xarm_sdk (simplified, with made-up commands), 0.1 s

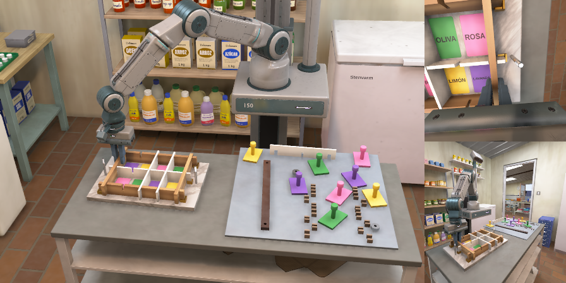R 491 -465 53, 0 0 -100, -4 -100 0, 10. Base. Camera 1835 69 1009, -83 -14 -54, -14 99 -3
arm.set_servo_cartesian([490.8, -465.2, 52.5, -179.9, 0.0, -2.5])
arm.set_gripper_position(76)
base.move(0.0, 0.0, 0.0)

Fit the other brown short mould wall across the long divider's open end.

arm.set_servo_cartesian([490.8, -465.3, 47.4, -179.9, -0.1, -2.5])
arm.set_gripper_position(0)
